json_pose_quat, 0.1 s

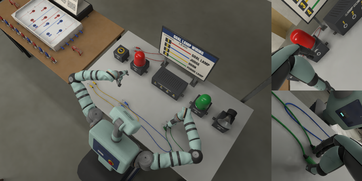R 460 -209 25, 1 5 -100, -91 41 1, 28, tips 12 19 104, 17 60 106, 3 60 105. L 491 271 179, 0 0 -100, -100 0 0, 81, tips 13 10 103, 18 -89 104, 3 -90 105. Base. Camera 33 -278 1526, 30 28 -91, 64 -77 -3
{"right": {"position": [0.460, -0.209, 0.025], "rotation": [0.018, -0.541, 0.841, 0.018], "gripper": 0.028, "thumb": [0.012, 0.019, 0.104], "index": [0.017, 0.060, 0.106], "middle": [0.003, 0.060, 0.105]}, "left": {"position": [0.491, 0.271, 0.179], "rotation": [0.001, 0.708, -0.707, 0.000], "gripper": 0.081, "thumb": [0.013, 0.010, 0.103], "index": [0.018, -0.089, 0.104], "middle": [0.003, -0.090, 0.105]}, "base": [0.000, 0.000, 0.000]}

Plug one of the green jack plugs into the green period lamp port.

{"right": {"position": [0.460, -0.209, 0.013], "rotation": [0.019, -0.541, 0.841, 0.018], "thumb": [0.012, 0.019, 0.105], "middle": [0.003, 0.059, 0.105]}, "left": {"position": [0.492, 0.271, 0.178]}}
